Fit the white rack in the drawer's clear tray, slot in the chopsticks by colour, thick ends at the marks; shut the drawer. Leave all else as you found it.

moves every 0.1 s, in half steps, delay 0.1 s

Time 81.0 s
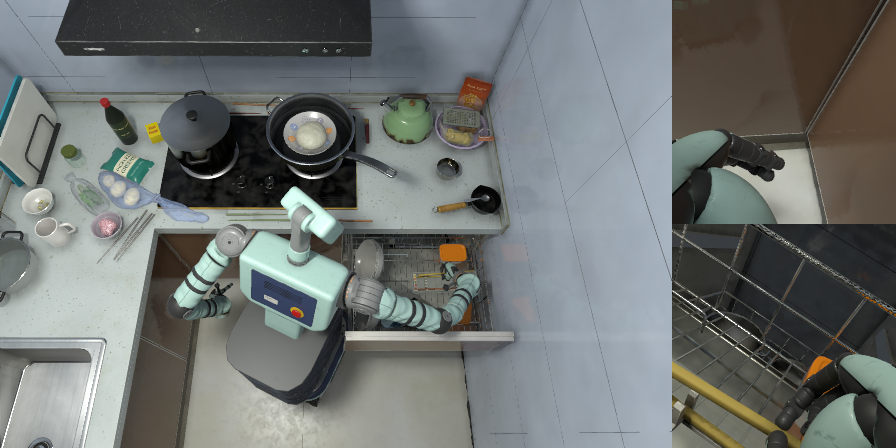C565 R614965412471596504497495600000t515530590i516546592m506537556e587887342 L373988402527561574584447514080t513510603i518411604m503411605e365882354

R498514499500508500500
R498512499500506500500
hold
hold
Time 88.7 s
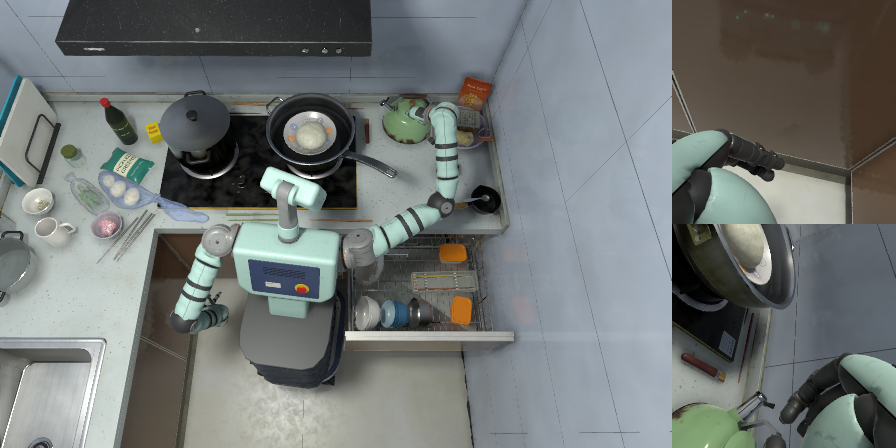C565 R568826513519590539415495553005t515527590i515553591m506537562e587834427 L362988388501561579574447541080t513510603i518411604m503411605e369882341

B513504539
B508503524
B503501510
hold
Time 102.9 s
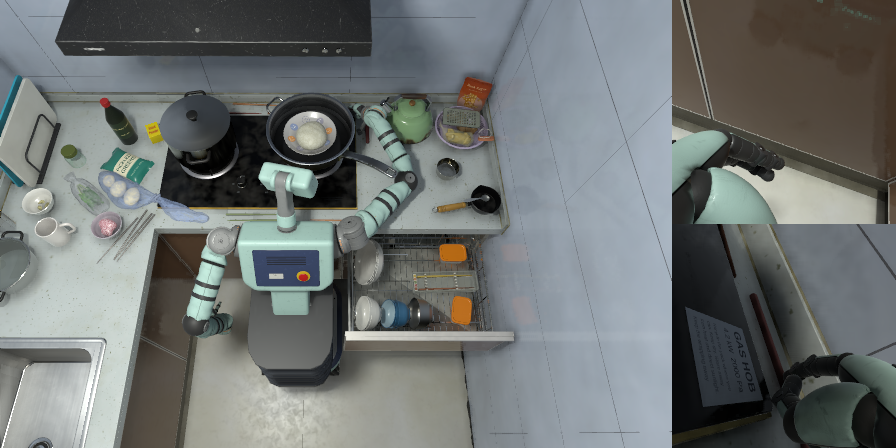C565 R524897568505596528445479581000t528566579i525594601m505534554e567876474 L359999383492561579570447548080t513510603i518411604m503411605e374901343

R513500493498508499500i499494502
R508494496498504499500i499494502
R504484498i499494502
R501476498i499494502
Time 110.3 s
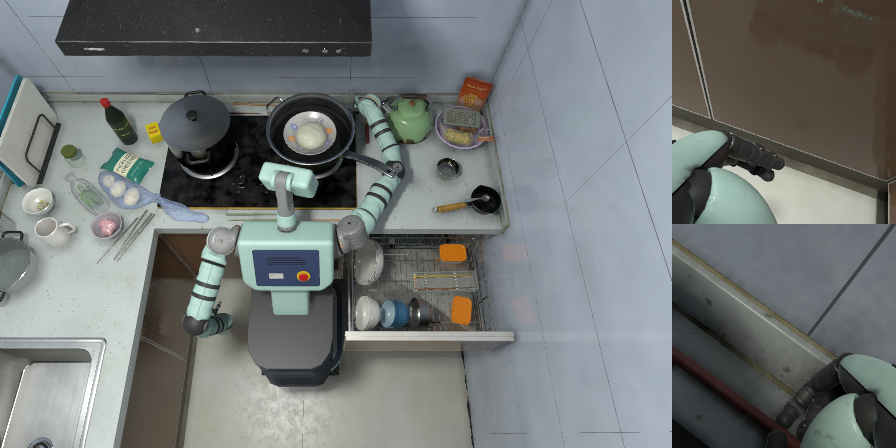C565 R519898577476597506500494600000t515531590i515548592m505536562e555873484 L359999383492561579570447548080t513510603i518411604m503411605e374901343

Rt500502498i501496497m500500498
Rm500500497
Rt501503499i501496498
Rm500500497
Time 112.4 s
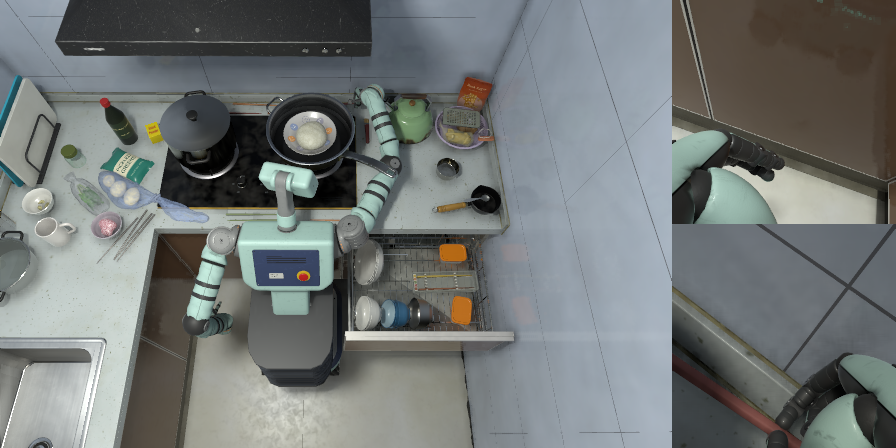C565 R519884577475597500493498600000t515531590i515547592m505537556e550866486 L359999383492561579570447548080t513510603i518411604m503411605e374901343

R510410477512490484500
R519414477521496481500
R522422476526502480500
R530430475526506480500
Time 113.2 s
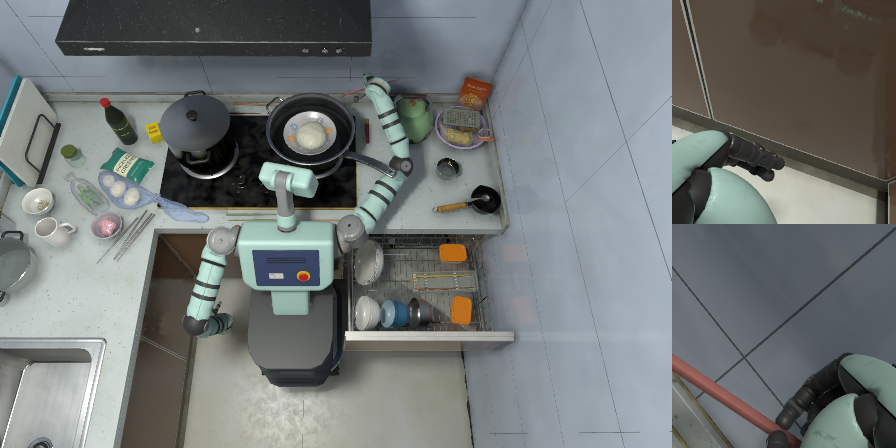C565 R531852568500596527487473595000t515531590i515547592m505537556e561855477 L359999383492561579570447548080t513510603i518411604m503411605e374901343

R561460449510492487500e546490449
R561472443502486491500
R554484438495480496500
R543498440491474498500
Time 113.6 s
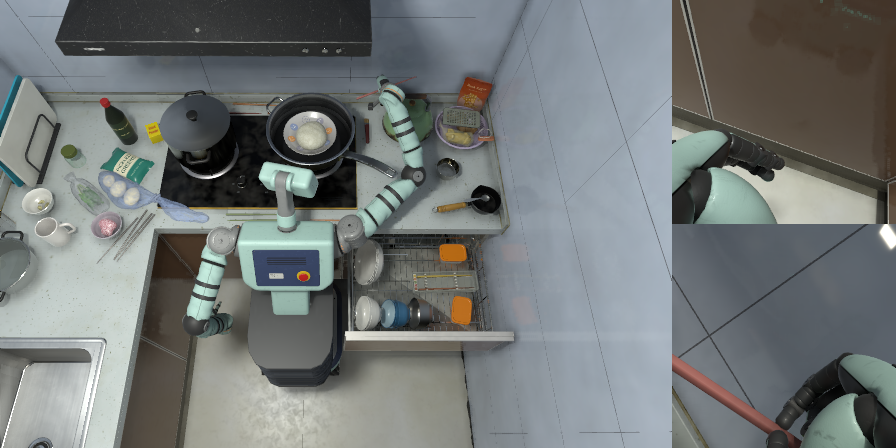C565 R547843555507593536477467591000t515531590i515547592m505537556e573853463 L359999383492561579570447548080t513510603i518411604m503411605e374901343

R532508444487470500500
R522514443488468503500
R513518442490466503500
R509518443494468501500
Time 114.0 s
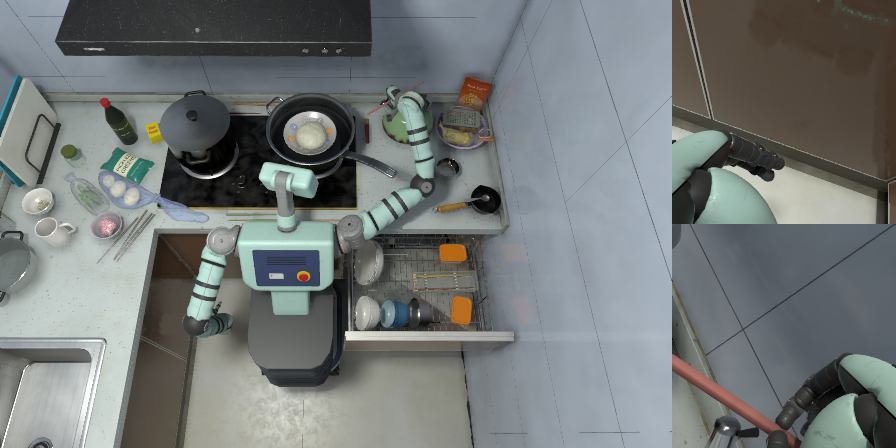C565 R553845544501595531459472587000t515531590i515547592m505537556e578853455 L359999383492561579570447548080t513510603i518411604m503411605e374901343

R508516448497470500500
R506510454499476502500
R506506464502482501500
R504502475502488501500
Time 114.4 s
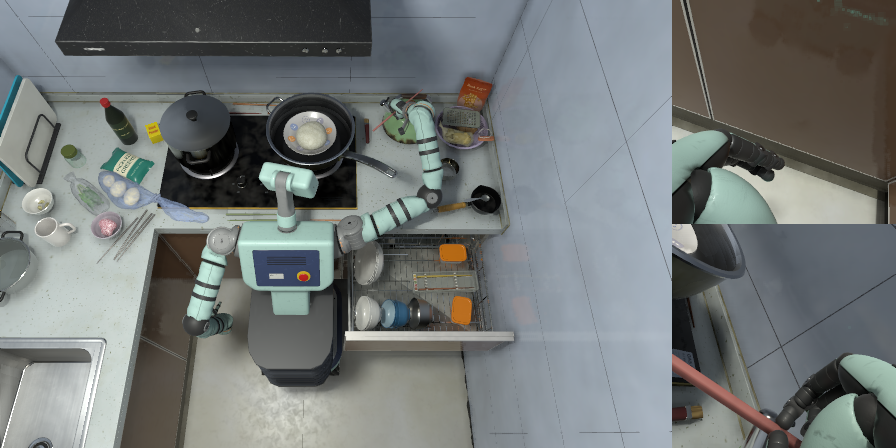C565 R555849533495596529441474577000t515531590i515547592m505537556e583854445 L359999383492561579570447548080t513510603i518411604m503411605e374901343

R502498484502494501500
R499498492
hold
hold
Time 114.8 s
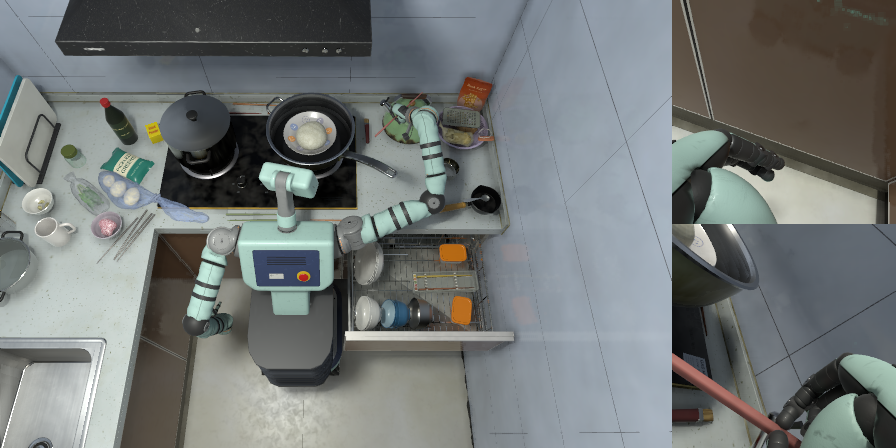C565 R556849529493595530437472573000t515531590i515547592m505537556e584853440 L359999383492561579570447548080t513510603i518411604m503411605e374901343

R500494497 L500498500
R499482494e499494504 L500488503503500500500e502492497
R497462490503500500500e499480502 L499474504e503480490
R497446490e496470505 L499460502e505466484
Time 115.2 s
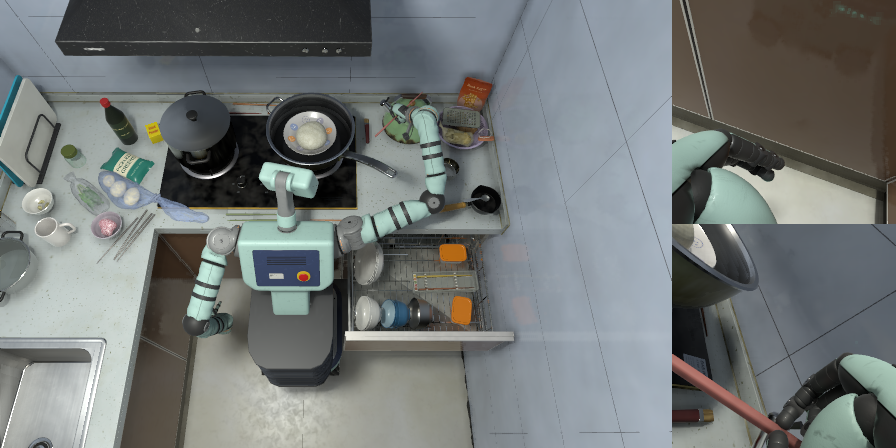C565 R556847529492595530437472573000t515531590i515547592m505537556e584850440 L359999384492561579570446548080t513510603i518411604m503411605e375899342

R498442493e493470515 L500452500e505460481
R498450499e493468512 L500454500e504462483
R499460502e493466505 L498460499e501464486
R497464500e495468503 L500462497e503468487
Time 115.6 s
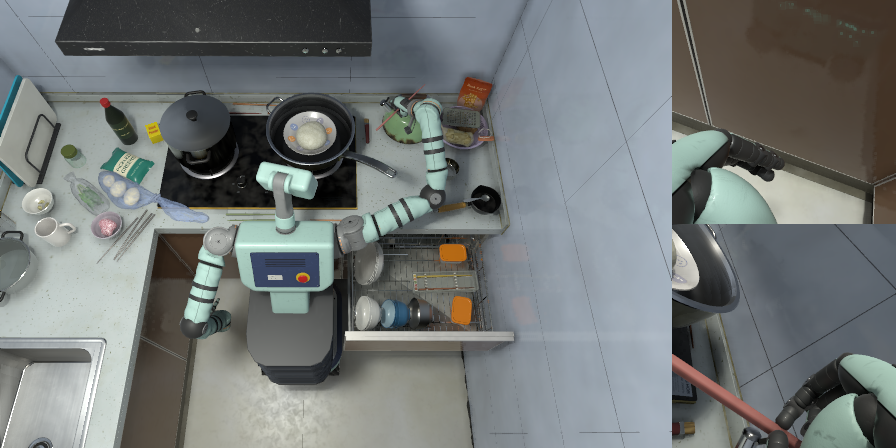C565 R556836528492595531437471572000t515531590i515547592m505537556e583845441 L359998384492560579570446547080t513510603i518411604m503411605e375892339

R499464502e493466505 L501460496e504466485
R499470504e491468505 L499464494e503468487
R498486506497500500500e493478505 L499476494e503478492
R498498506e495492506 L499490494498500499500
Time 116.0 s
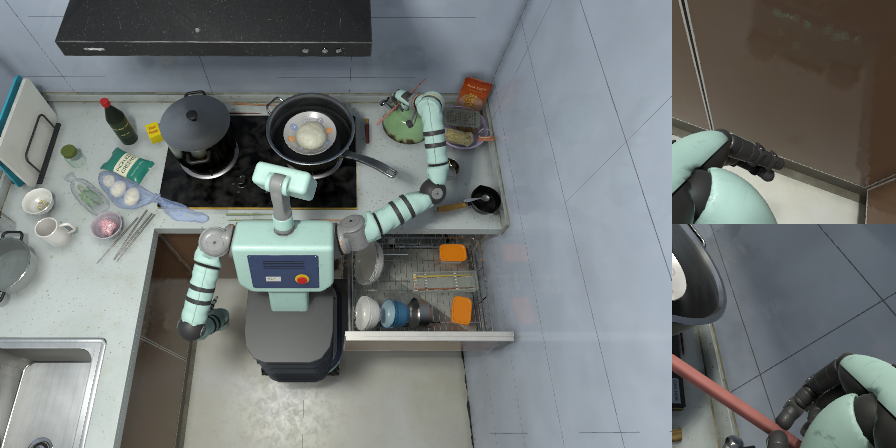C565 R556829528492595531437471572000t515531590i515547592m505537556e582837442 L359990383492560579570446548080t513510603i518411604m503411605e376884336

Re498504503
R498500499
hold
hold
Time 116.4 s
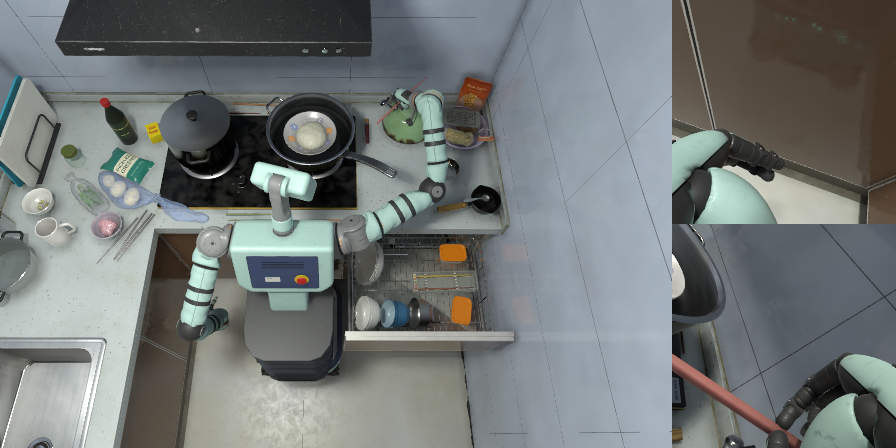C565 R556830529492595530437472573000t515531590i515547592m505537556e581836443 L359989383493561579569446548080t513510603i518411604m503411605e376883336

B499500498
B493500489
B484500474
B474501459
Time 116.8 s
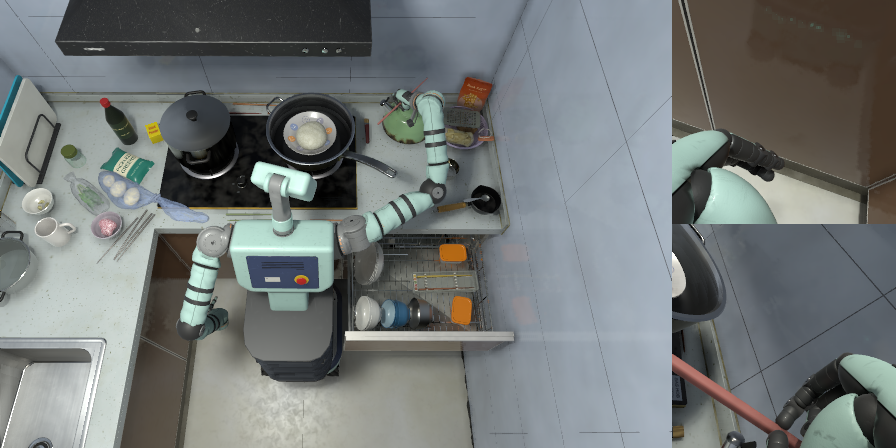C565 R558830527493595530438472574000t515531590i515547592m505537556e582836439 L359989383494561579570447547080t513510603i518411604m503411605e376883335

B466501446
B461502438
B459502434
B460502435
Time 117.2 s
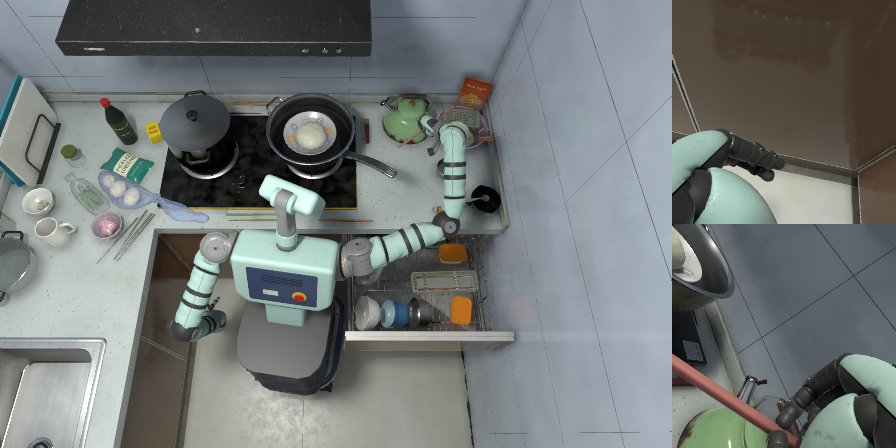C565 R583829488498595531453472583000t515531590i515547592m505537556e591836393 L361989384508561579578446533080t513510603i518411604m503411605e367883334

B463502440
B469501449
B477500462
B486500478
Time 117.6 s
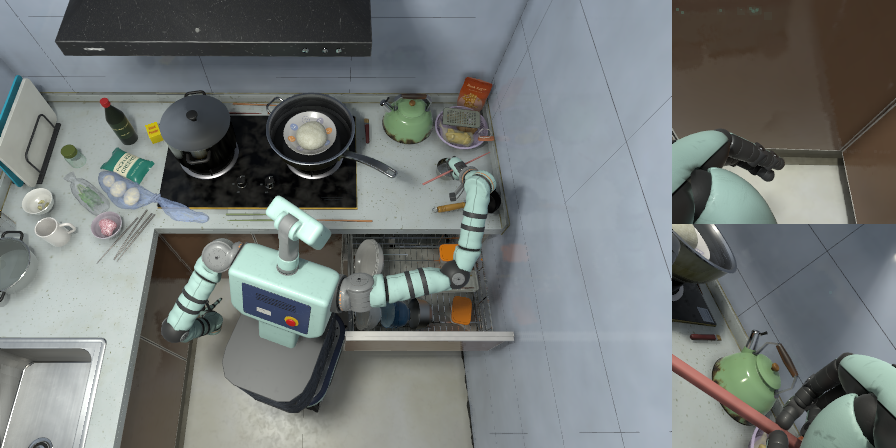C565 R598829453503595531466472590000t515531590i515547592m505537556e592836364 L363989385521561577582446521080t513510603i518411604m503411605e362883335

hold
hold
hold
hold
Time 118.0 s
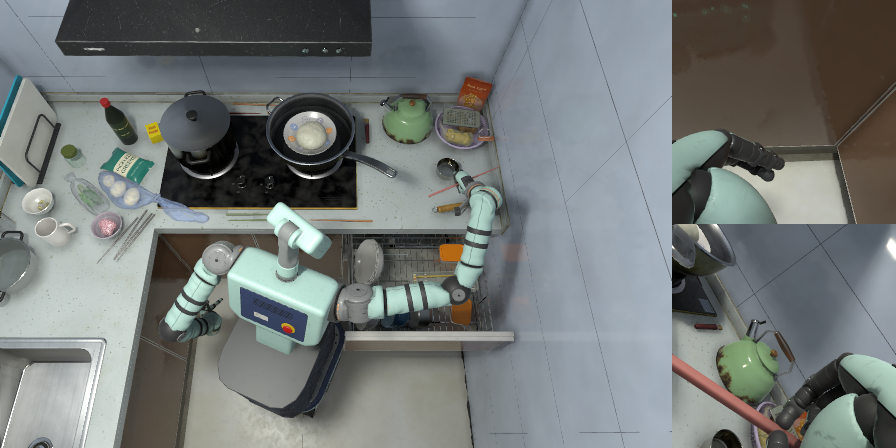C565 R601829445504595531470472591000t515531590i515547592m505537556e591836355 L363989385524561576583446518080t513510603i518411604m503411605e361883335

hold
hold
hold
hold
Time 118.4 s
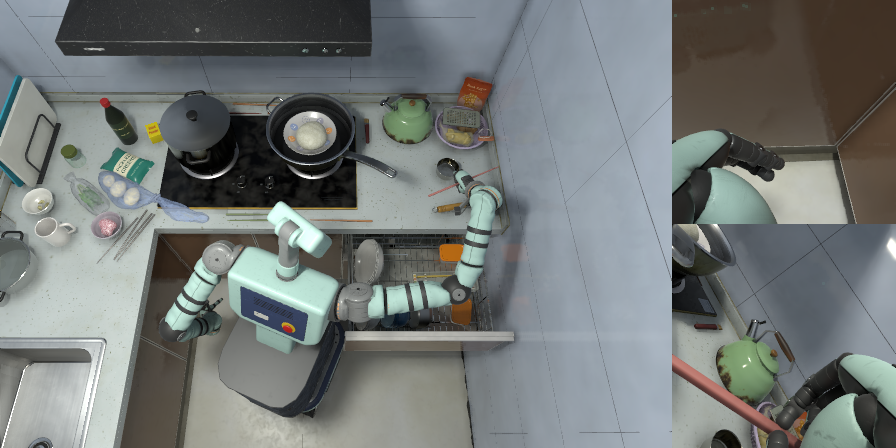C565 R601829445504595531470472591000t515531590i515547592m505537556e591836355 L363989385524561576583446518080t513510603i518411604m503411605e361883335

R499510489494504501500
R499524476487508500500
R499540463480514499500
R496558453474518500500
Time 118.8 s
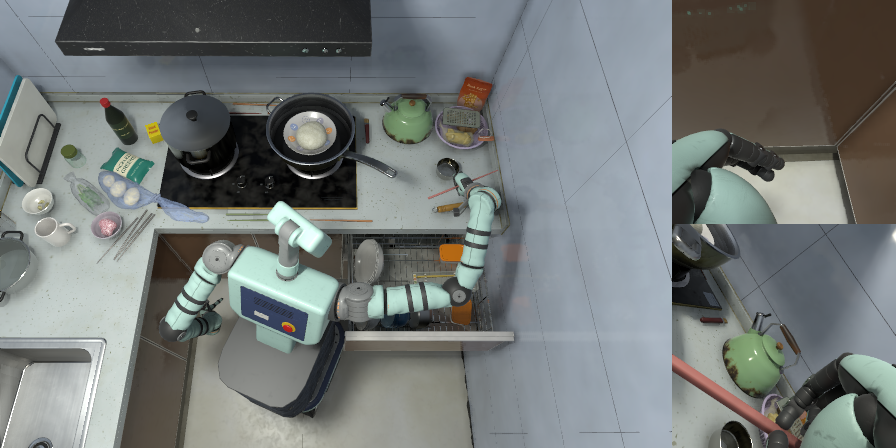C565 R601832442505596526473476593000t515531590i515547592m505537556e591836352 L363989385523561576583446518080t513510603i518411604m503411605e361883335

R494568447472520500500
R494574444472520500500
R494578447475516503500
R496580448478512505500
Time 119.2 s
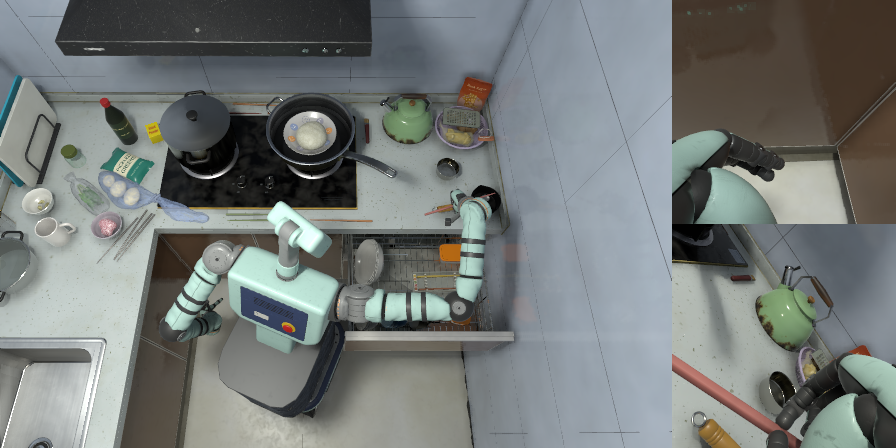C565 R601848431508600505487496599000t515531590i515547592m505537556e590831339 L363989385523561576583446518080t513510603i518411604m503411605e361883335

R499584450481508508500
R502588453486504512500
R504592460489502514500
R503596464492500514500
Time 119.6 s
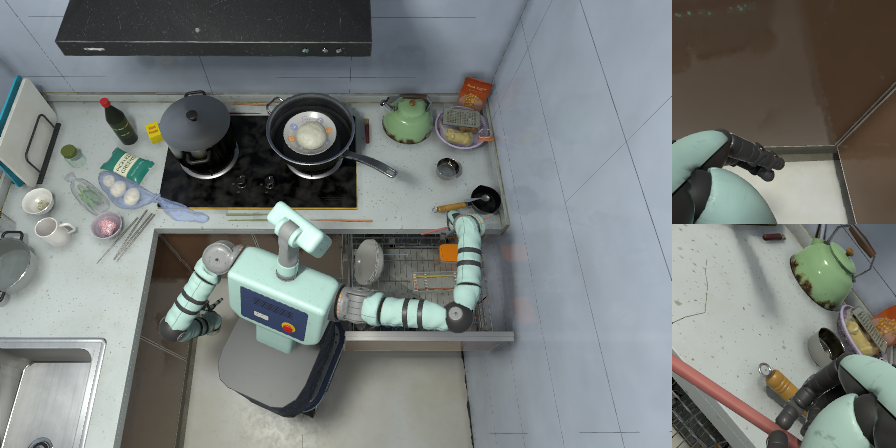C565 R600868419501600490494510599000t515531590i515547592m505537556e586823330 L363989385523561576583446518080t513510603i518411604m503411605e361883335

R505600468496498515500
R505602471498498516500
R503602474498498516500
R500604477498498512500
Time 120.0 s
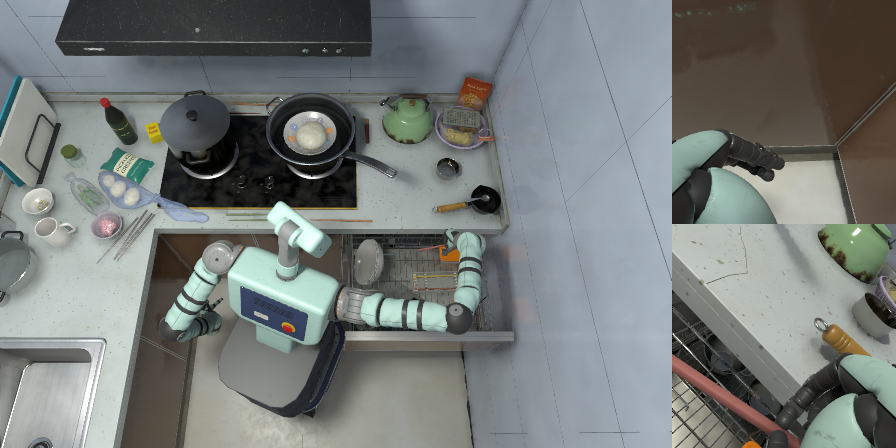C565 R601891412489598486492513599000t515531590i515547592m505537556e587825330 L363989385523561576583446518080t513510603i518411604m503411605e361883335

R503604480500500510500
R505604481501500508500
R507602482503500505500
R508600483506500502500e508568509
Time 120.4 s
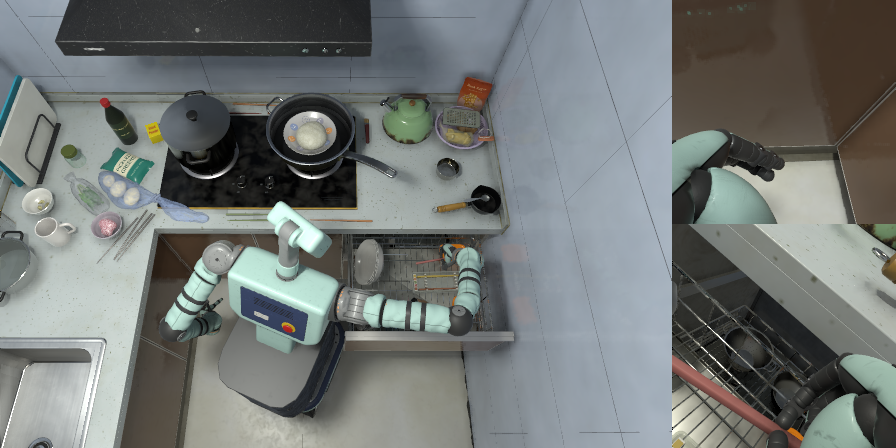C565 R602916407481597485490513599000t515531590i515547592m505537556e590838331 L363989385523561576583446518080t513510603i518411604m503411605e361883335

R515598484506502499500
R522596485506504499500
R528592484508506499500
R531586487508508499500e486592504
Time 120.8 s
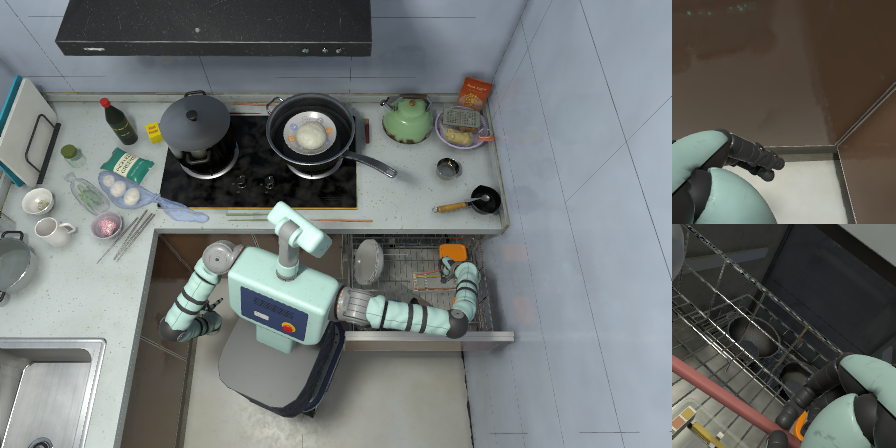C565 R606939404478597489491509599000t515531590i515547592m505537556e591855332 L363989385523561576583446518080t513510603i518411604m503411605e361883335

R530578488507510498500e478594503
R524572489505510497500e475584506
R517560491504510498500
R511546496503510500500
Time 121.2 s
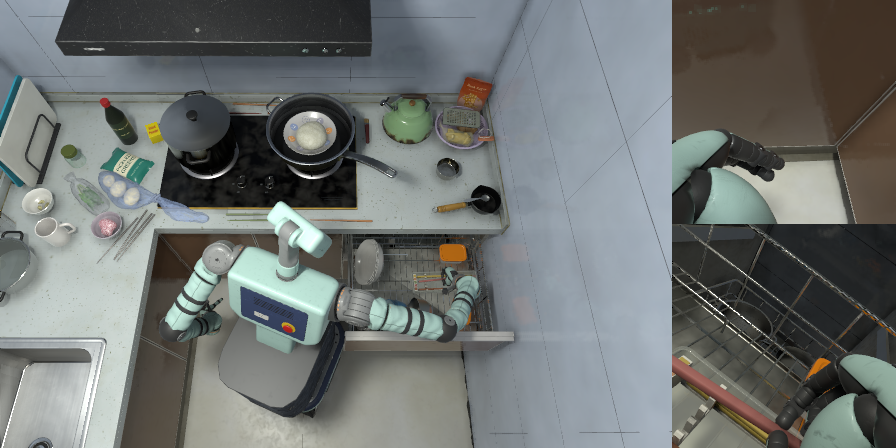C565 R612958401477597496497503600000t515531590i515547592m505537556e587875333 L363989385523561576583446518080t513510603i518411604m503411605e361883335

R506530499501508498500
R503516500501506498500
R500504500
hold
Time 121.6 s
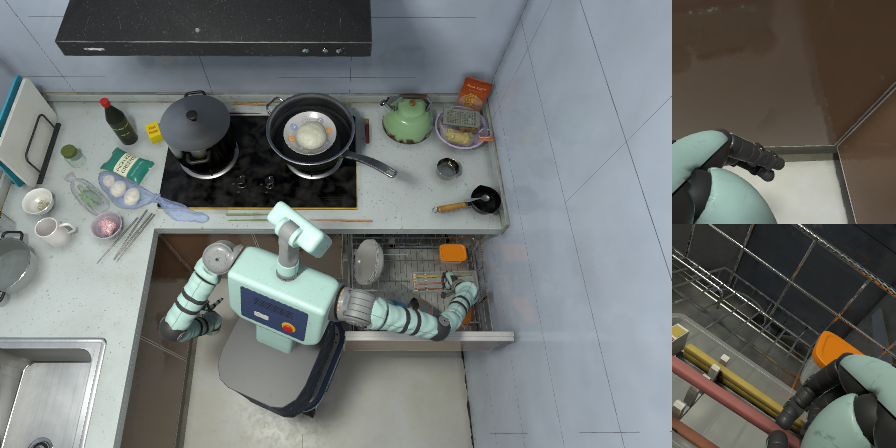C565 R614966401477597499503502600000t515531590i515547592m505537556e584883336 L363989385523561576583446518080t513510603i518411604m503411605e361883335

R498496499
hold
hold
hold
R500504500
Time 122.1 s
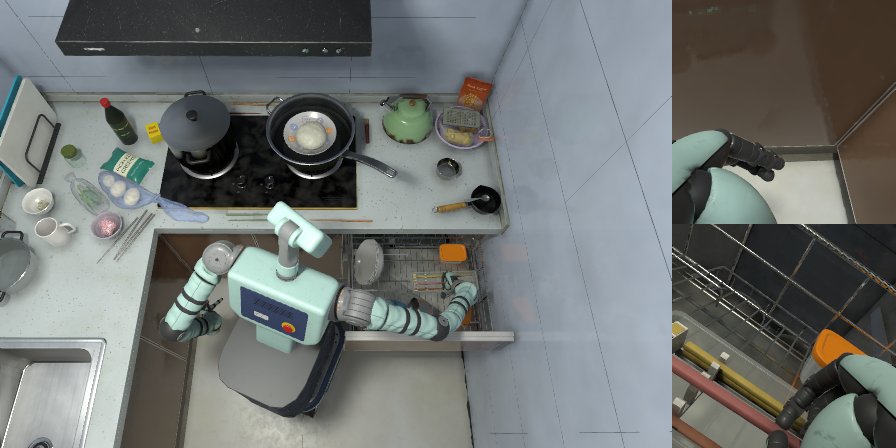C565 R614967401477597499504502600000t515531590i515547592m505537556e584883336 L363989385523561576583446518080t513510603i518411604m503411605e361883335

R500510500499500502500
R499512502
R497510500
R497506498500500500500e492516504
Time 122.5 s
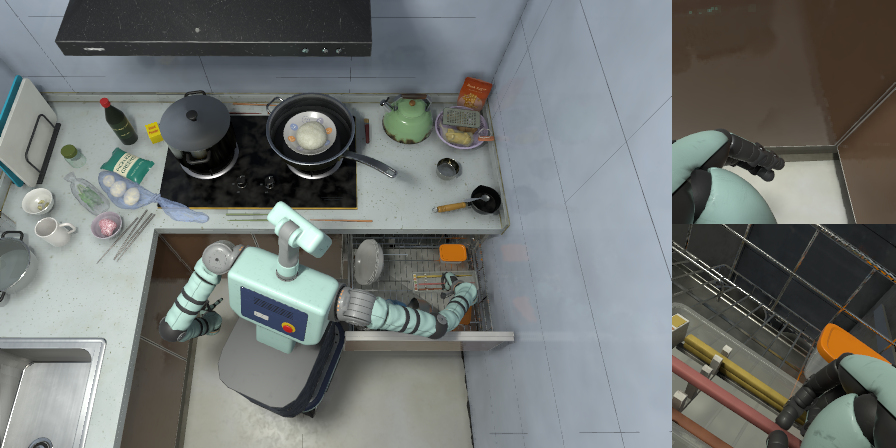C565 R614970401476597499503502600000t515531590i515547592m505537556e583885338 L363989385523561576583446518080t513510603i518411604m503411605e361883335

hold
R498496499
hold
hold
hold
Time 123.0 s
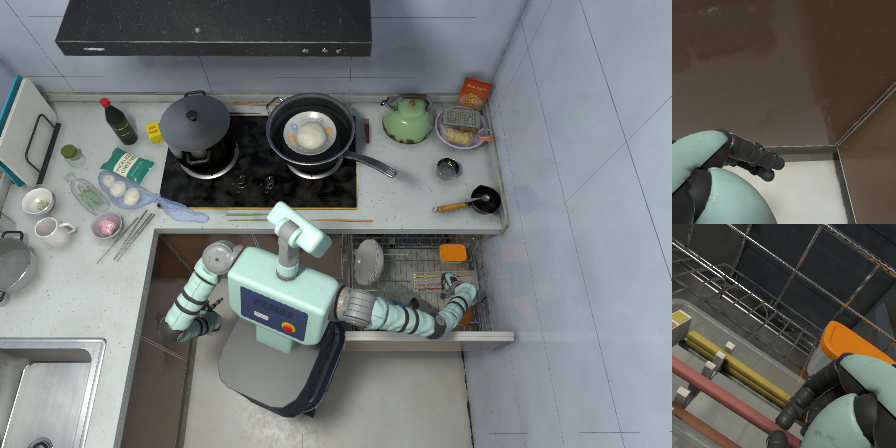C565 R614970401476597499503502600000t515531590i515547592m505537556e582887338 L363989385523561576583446518080t513510603i518411604m503411605e361883335

Rt500501500i500499499
Rt499500500i500499500
Rt500499500i500501500
Rt500498500i500502500
Rt501497500i500503500
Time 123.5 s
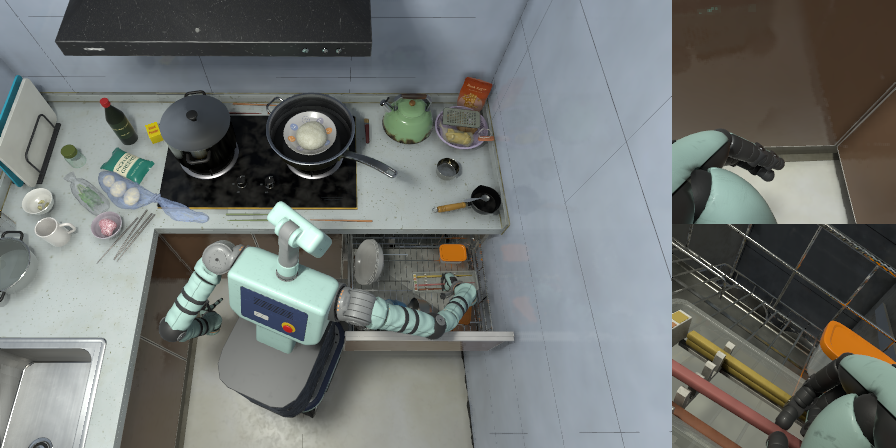C565 R614970401476597499503502600000t514530590i515547592m505537556e582887338 L363989385523561576583446518080t513510603i518411604m503411605e361883335

Rt500497500i499503500
Rt500498500i499504500m500500502
Rm500500504
Rm500500504
